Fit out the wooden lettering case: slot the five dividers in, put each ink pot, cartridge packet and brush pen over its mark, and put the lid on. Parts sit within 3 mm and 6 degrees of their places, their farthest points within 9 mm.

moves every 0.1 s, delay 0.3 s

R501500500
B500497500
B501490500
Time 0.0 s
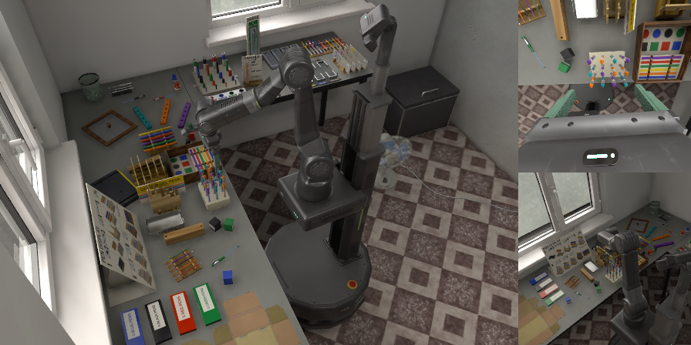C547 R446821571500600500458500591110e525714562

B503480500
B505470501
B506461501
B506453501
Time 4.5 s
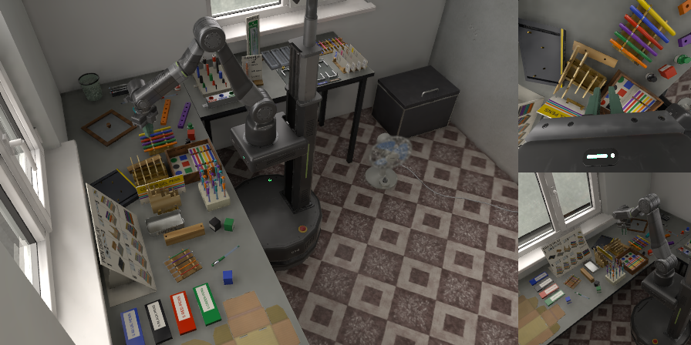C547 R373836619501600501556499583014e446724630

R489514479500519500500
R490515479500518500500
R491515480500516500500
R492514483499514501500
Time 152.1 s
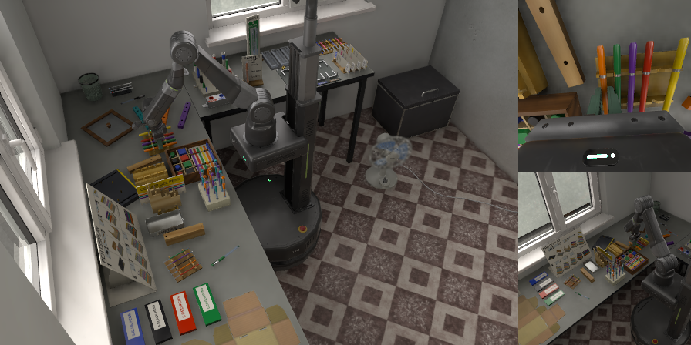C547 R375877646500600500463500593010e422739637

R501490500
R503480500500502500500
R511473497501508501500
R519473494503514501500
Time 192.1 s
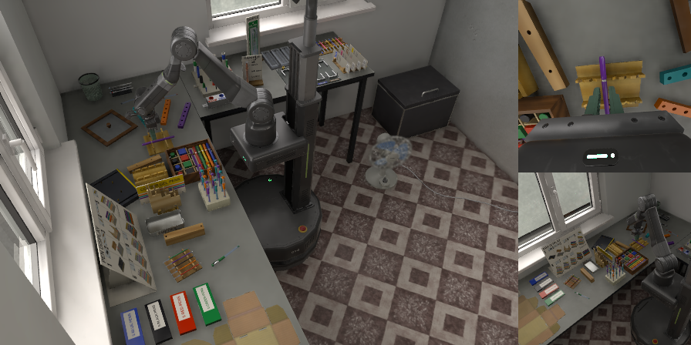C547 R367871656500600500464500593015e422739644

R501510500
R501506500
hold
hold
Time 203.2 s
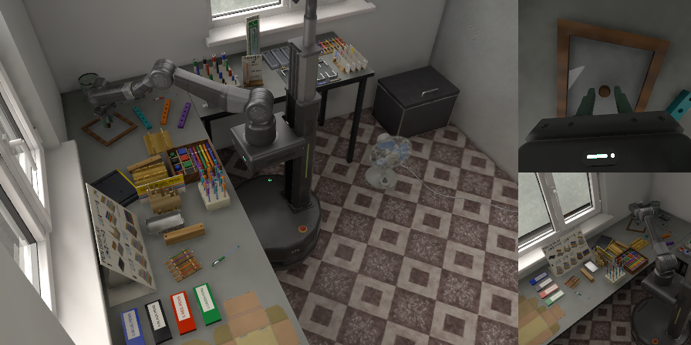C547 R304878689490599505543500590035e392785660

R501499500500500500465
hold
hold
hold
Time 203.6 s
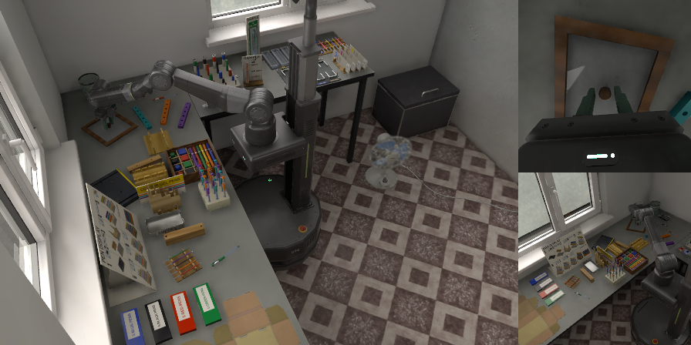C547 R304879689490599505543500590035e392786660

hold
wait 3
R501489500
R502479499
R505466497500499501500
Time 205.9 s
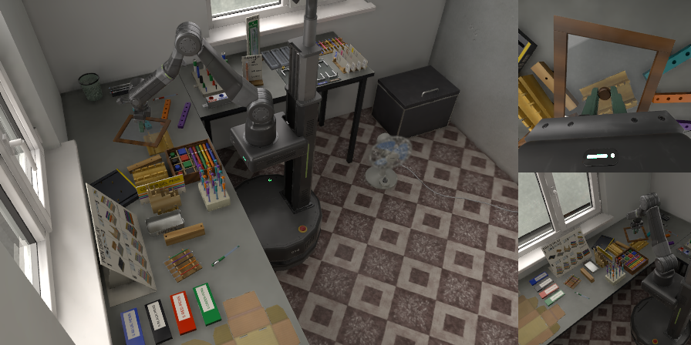C547 R361858654488599500491499600021e432731643

R548497472500487499500
R547496472500487499500
R547496472500488500500
R548498472500488500500
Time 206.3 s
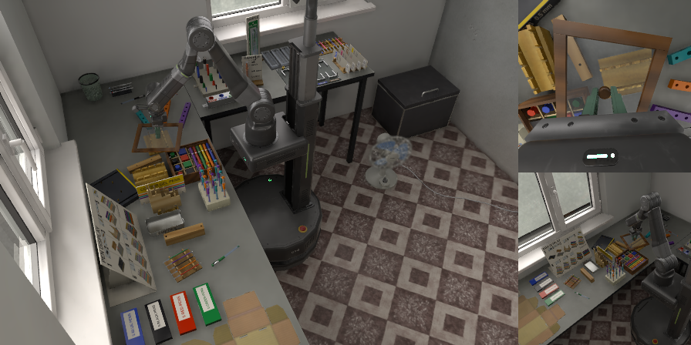C547 R381857642488599497471500596021e444724638

R547499472500487500500
R545502472499487499500
R542506475499489499500
R530511482500492500500
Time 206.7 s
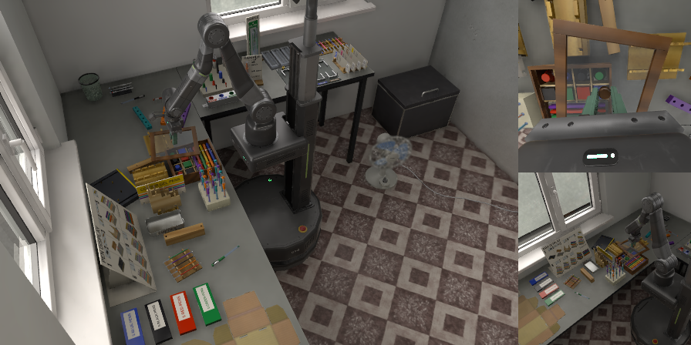C547 R401856630489599495454499589021e457719633

R517513490500495500500
R507512495
R503507499
R501503500
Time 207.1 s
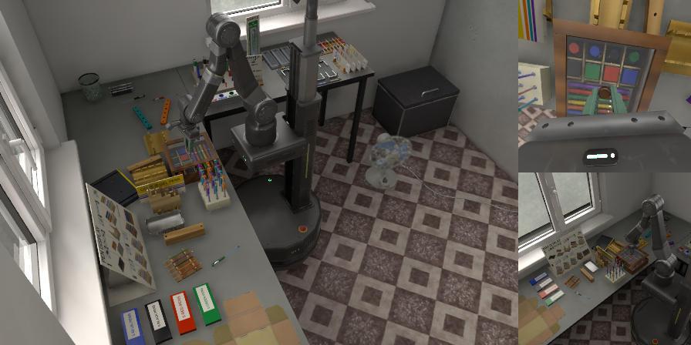C547 R416860620490599494441499581021e461718628

hold
hold
hold
hold
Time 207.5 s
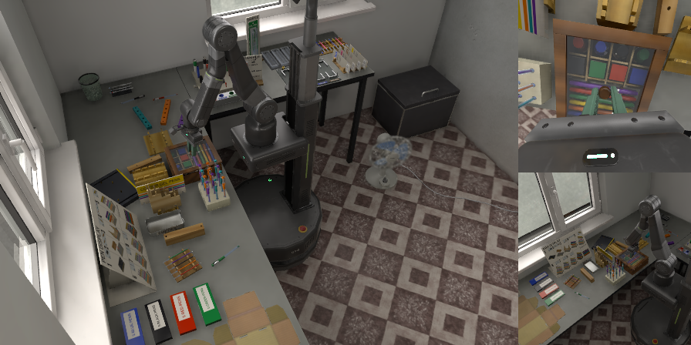C547 R417863620491599493441500581021e459719627

hold
R499500501
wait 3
R500502501500502500500
R500505502500503500500
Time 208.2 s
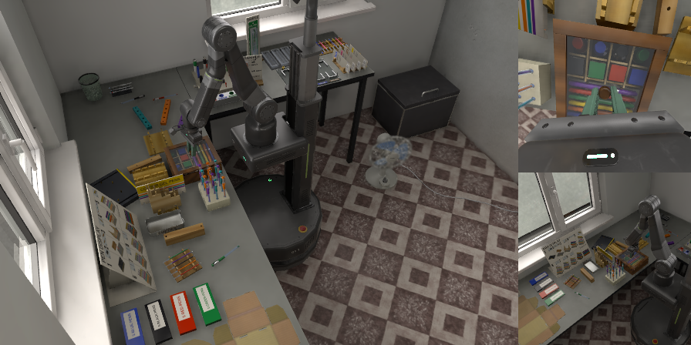C547 R416863620491599493441500581021e459720627

R500507502500502500500
R501508501
R501511500499501499500
R501513500
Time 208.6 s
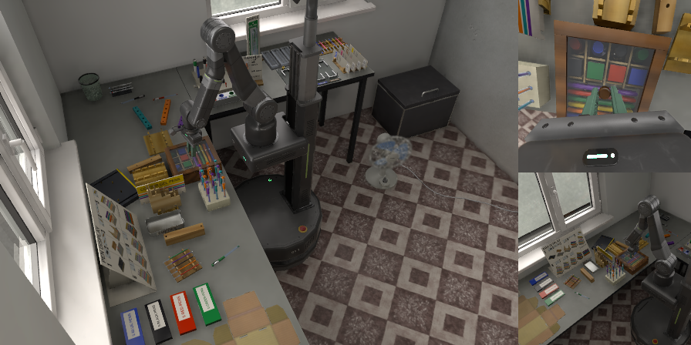C547 R416864620490599494443499582022e457720626

R501514500
hold
hold
R501515500
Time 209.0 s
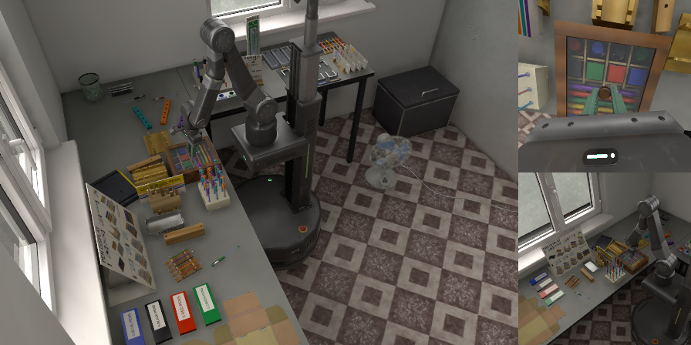C547 R416864620489599494444499583022e456720626

R501517500
R501518500
R499500500500500500500
R499496499
R500498500
hold
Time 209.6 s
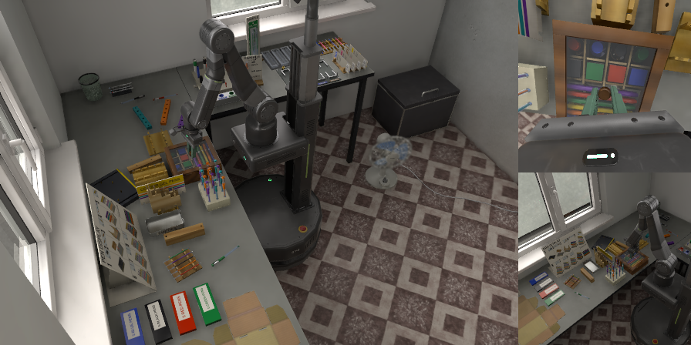C547 R416866620489599494444499583022e456721625

hold
hold
R500500500500500500512
hold
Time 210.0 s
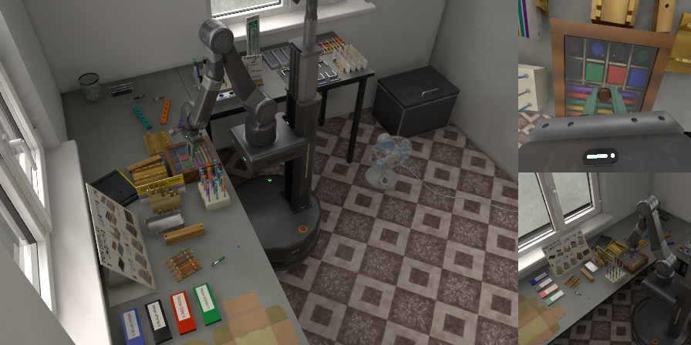C547 R416865620489599494444499583021e456721625

hold
hold
hold
hold
R501499500501500498500
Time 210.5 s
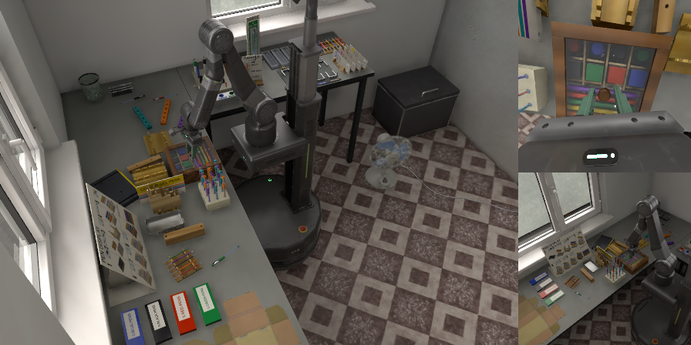C547 R416865620489599494444499583033e456721625

R502498500503500495500
R501499500504500494500
R501499500504500494500
R501499500503500495500
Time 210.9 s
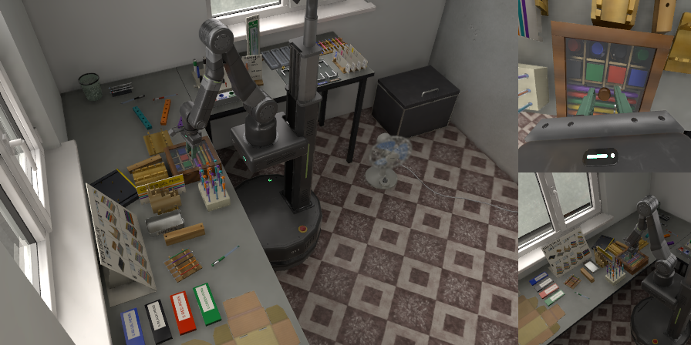C547 R416865620492600496444499583033e456721625

R501499501502500496500
hold
R501500500
hold
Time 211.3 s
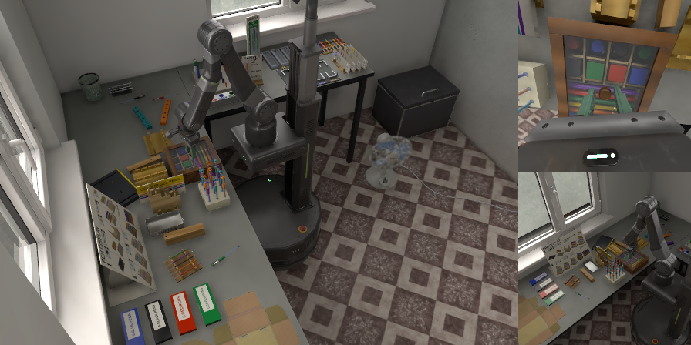C547 R416865620500600500444500583033e454722624

R501500500500500500466
hold
hold
hold
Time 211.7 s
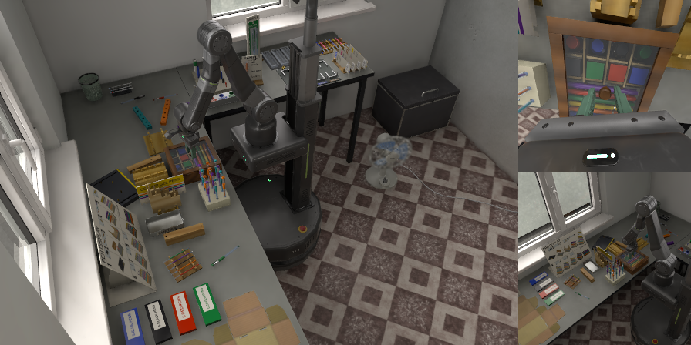C547 R416865620500600500444500583033e454722624

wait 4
R501496501
R501493500500501500500
R502494500499502500500
hold
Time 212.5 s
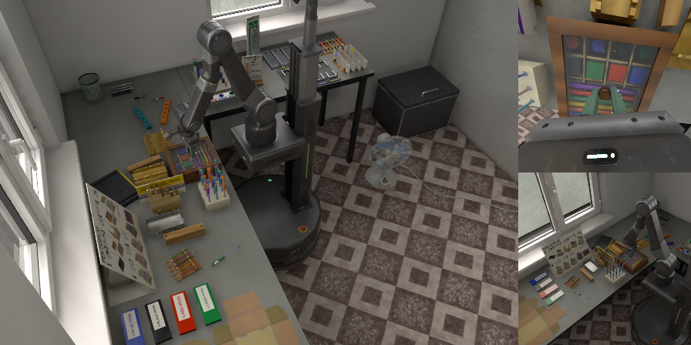C547 R416865620500600500444500583022e455722624

R501499500500501500500
hold
hold
hold
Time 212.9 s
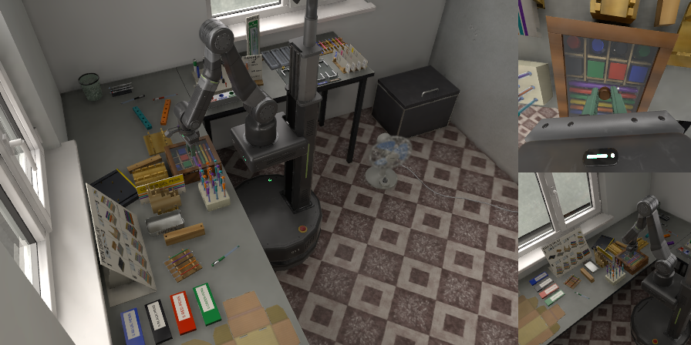C547 R417863620500600500445501584022e456721625

R500501500498500500500
R500503500497500499500
R500506501
R501508501
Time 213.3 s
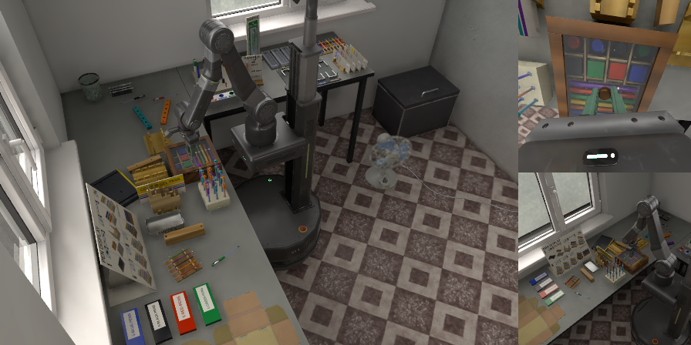C547 R417863620500600499446501584022e456721625

R501508500
R501507500
R500507500
hold
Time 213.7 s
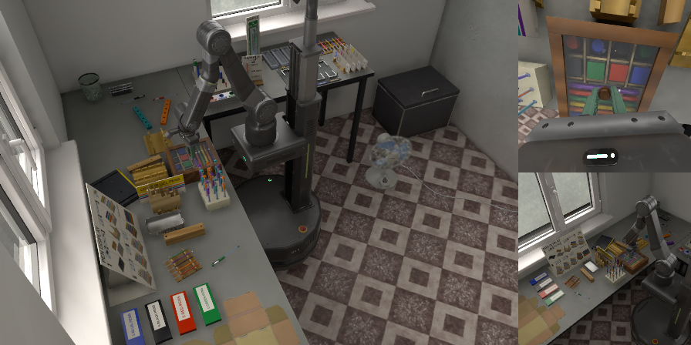C547 R417866620501600497446503584022e453722624

hold
R500503501
R500500501499500499512
hold
R501500500500500500500
hold
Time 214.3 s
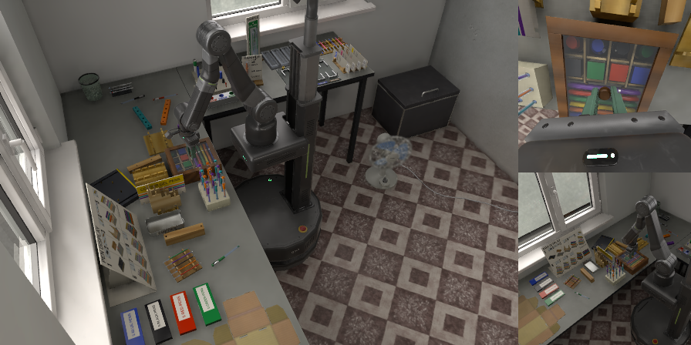C547 R417866620501600497446503584022e453722625

hold
hold
hold
hold
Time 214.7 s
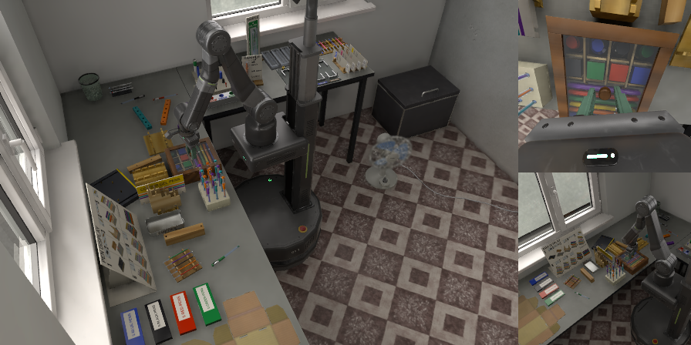C547 R417866620501600498446503584033e453722624

R500491500
R500481501
R502468501
R504458501
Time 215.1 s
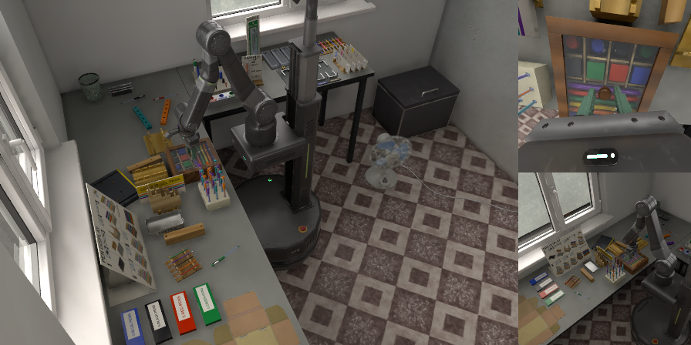C547 R416864620502600497446503584033e454722625

R507455502
R509460504
R508468504
R507475503
